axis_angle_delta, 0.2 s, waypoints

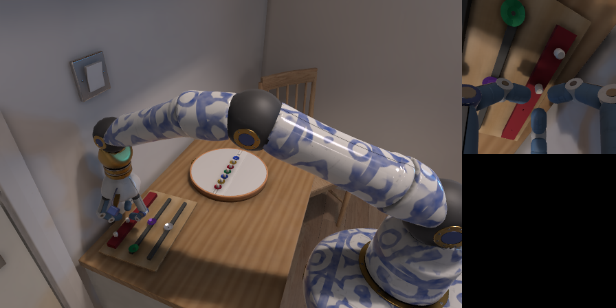R 684 123 48, 6 1 -100, 99 11 7, 22, tips 0 -19 133, 17 9 132, -17 9 132. Base. Camera 204 462 626, 38 -72 -58, -88 -48 3

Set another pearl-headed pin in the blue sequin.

position: 0.2 0.1 -2.3; gripper: 1.7; thumb: 0.0 0.1 0.0; index: -0.2 -0.1 0.0; middle: 0.2 -0.1 0.0
base: 0.0 0.0 0.0
